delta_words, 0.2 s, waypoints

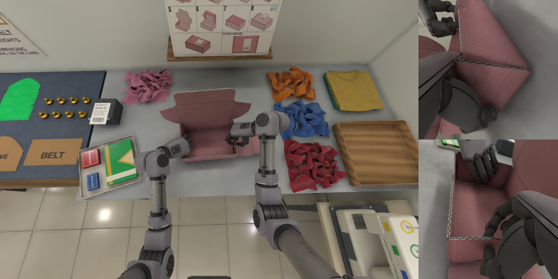R 112 715 253, -13 96 -24, -93 -3 38, 1, tips 13 34 108, 21 53 110, 5 46 63, -12 43 56, -27 39 49. L -122 748 262, -3 81 58, -98 8 -16, 5, tips 13 -37 123, 21 -56 125, 5 -58 124, -12 -60 121, -31 -61 109. Base. Head 0 69. Camera 1570, 0 93 36, 100 0 0

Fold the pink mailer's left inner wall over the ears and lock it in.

R right 5 up 30 away 3 tipaway 0 open 15t503489501i501513500m500498508r500497507l500499507 L left 1 down 5 away 1 tipaway 2 cw 1 close 5t505473488i499513495m500505498r500503499l500502499 B500500500 E499500
